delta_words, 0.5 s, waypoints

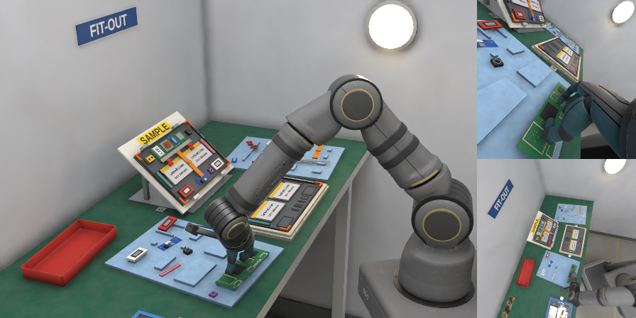R -22 739 1086, -13 99 8, 50 0 87, 20, tips 14 17 90, 14 62 92, 6 36 62. Base. Camera 764, -1 41 91, 100 3 0

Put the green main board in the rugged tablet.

R down 12 away 1 open 1t500499500i500500500m500500500 B500500500
